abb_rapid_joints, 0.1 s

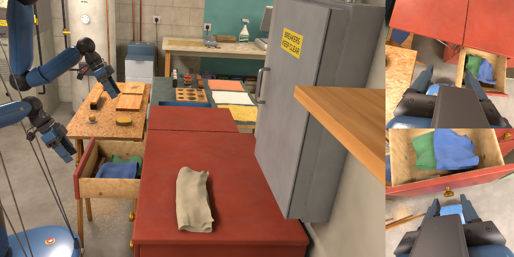R joints -58 -31 121 -29 -74 62, 287 -79 886, 54 -1 -84, -1 -100 0, 51. L joints -2 -15 141 6 -94 6, 420 180 1050, 53 -12 -84, 0 -99 14, 78. Torso joints 777. Base. Camera 642 -1262 1530, 8 91 -40, 100 -6 6
T_ROB_R: MoveAbsJ [-58.0,-30.9,120.8,-28.7,-73.6,62.5], vmax, fine, tool0;
T_ROB_R: g_MoveTo 51.3;
T_ROB_L: MoveAbsJ [-2.0,-14.6,140.7,6.0,-93.7,6.3], vmax, fine, tool0;
T_ROB_L: g_MoveTo 78.2;
Set_torso [777.3];
Set_base [0.0,0.0,0.0];

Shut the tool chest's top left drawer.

T_ROB_R: MoveAbsJ [-58.1,-30.9,120.4,-29.3,-73.1,63.0], vmax, fine, tool0;
Set_base [-0.1,0.1,0.0];
